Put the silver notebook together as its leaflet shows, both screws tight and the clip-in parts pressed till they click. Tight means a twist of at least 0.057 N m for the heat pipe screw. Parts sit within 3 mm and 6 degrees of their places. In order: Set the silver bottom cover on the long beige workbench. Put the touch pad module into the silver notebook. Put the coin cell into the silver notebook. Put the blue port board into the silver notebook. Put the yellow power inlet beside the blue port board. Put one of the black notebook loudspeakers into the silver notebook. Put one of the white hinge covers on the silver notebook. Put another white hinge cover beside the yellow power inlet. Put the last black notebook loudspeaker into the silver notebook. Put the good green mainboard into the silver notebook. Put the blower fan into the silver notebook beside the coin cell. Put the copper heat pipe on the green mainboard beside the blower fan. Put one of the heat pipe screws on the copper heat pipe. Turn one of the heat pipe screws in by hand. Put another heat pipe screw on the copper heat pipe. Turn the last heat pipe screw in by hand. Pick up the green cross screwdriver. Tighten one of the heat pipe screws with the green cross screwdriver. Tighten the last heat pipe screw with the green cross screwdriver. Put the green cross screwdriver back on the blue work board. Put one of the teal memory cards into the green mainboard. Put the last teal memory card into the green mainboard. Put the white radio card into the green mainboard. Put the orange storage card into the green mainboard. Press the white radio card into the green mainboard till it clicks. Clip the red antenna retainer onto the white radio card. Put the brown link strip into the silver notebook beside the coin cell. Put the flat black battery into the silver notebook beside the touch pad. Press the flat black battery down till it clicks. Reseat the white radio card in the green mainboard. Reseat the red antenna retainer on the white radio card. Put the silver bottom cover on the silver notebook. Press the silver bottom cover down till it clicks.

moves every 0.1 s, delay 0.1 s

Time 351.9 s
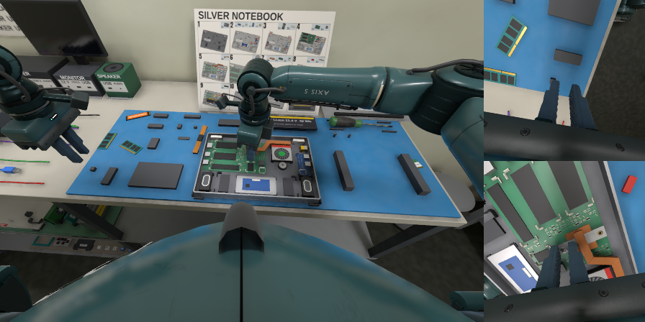C551 R510606335500600498510501599012e579545309 L409590322500600501494501400016e371534257 E500552

R500500500500440501500
R500501500500441500500
R500501500500441500500
R500500500500441500500
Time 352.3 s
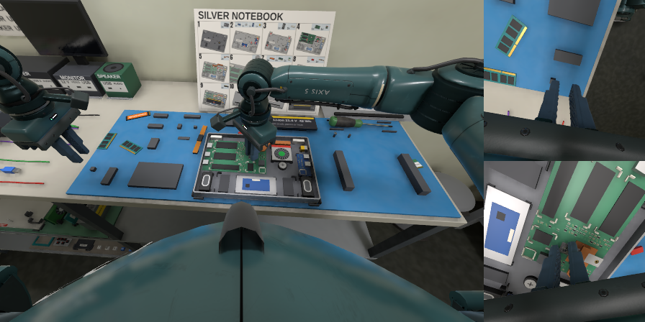C551 R510606335500600499437501577012e579545309 L409590322500600501494501400016e371534257 E500552

R500499500500441500500
R500500500500441500500
R500500500500441500500
R500500500500441501500
